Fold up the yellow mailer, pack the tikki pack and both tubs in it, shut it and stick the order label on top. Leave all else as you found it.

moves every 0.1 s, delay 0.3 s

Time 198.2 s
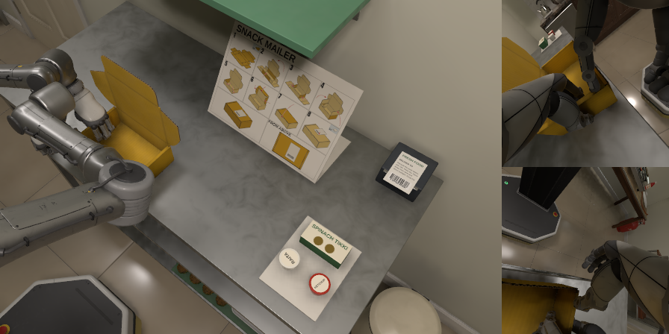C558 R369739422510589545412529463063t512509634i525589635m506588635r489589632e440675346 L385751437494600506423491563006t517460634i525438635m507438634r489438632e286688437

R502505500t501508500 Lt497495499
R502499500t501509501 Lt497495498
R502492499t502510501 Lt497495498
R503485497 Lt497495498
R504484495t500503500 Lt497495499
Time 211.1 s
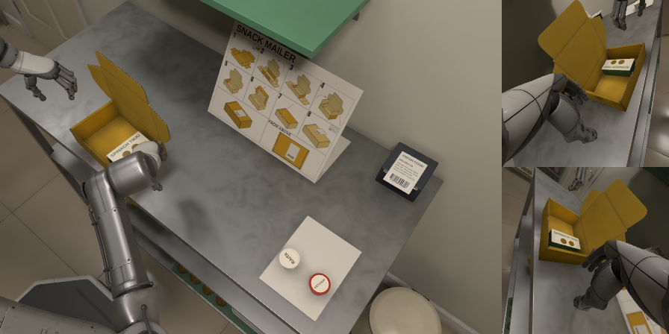C558 R443727386513599508482495598064t512511634i525591636m506591635r489592631e452688271 L363721450500600500402500481063t512489634i525409636m506409635r489409631e252685432

R560501466500521503500
R560501466499521502500
R561501466499521502500
R561501466499521503500
R560501465500521503500
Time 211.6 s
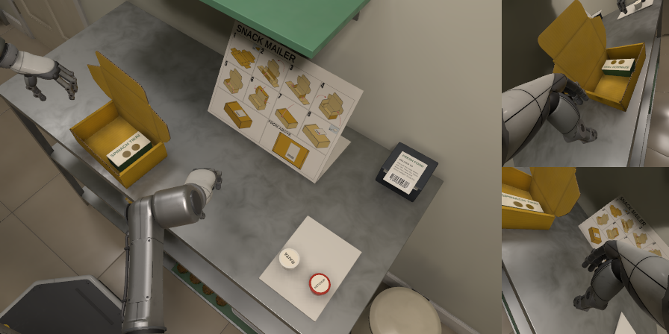C558 R475728367507600503522495597064t512511634i525591636m506591635r489592631e452682254 L363721450500600500402500481063t512489634i525409636m506409635r489409631e252685432

R560502465500521502500
R558505466499519502500
R549515468499514501500
R537522473500508500500
R519516483
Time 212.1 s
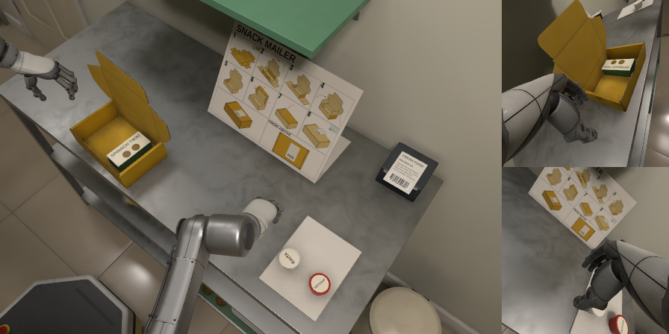C558 R508729349501600501558498582064t512511634i525591636m506591635r489592631e453677249 L363721450500600500402500481063t512489634i525409636m506409635r489409631e252685432

R506505494
R499500499
hold
hold
hold
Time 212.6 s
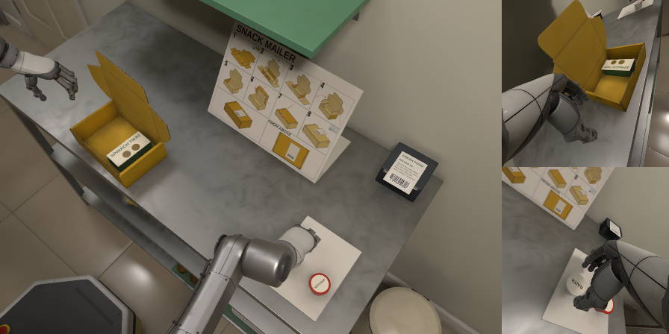C558 R525737337499600501568500573064t512511634i525591636m506591635r489592631e453677250 L363721450500600500402500481063t512489634i525409636m506409635r489409631e252685432

R498499500
R498498501
hold
hold
hold
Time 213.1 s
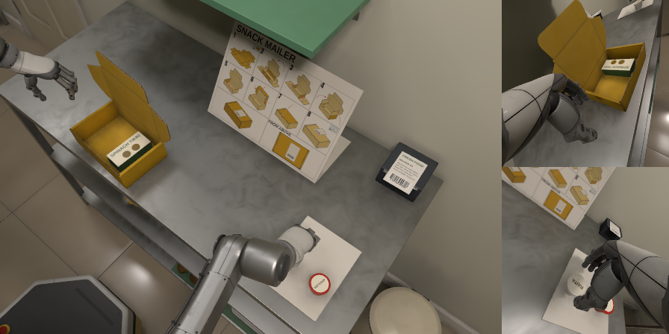C558 R524737338500600500568500573064t512511634i525591636m506591635r489592631e453677250 L363721450500600500402500481063t512489634i525409636m506409635r489409631e252684432

R499514500
R500528500499500500500
R500528501
R499519500t500502500i500499500m500498500r500498500
R498511499t501505500i500496500m500495500r500495500
R498505499i500496500r500495500
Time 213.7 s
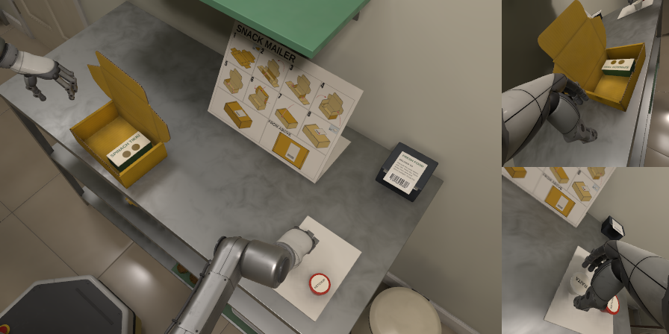C558 R525743338500600500568500573064t512511634i525591636m506591635r489592631e452680252 L363721450500600500402500481063t512489634i525409636m506409635r489409631e252685432

Rt501504500i500495500m500495500r500495500
Rt501504500i500495500m500495500r500495500
Rt501504500i500495500m500495500r500495500
Rt501504500i500494500m500495500r500495500
Rt501504500i500494500m500495500r500495500
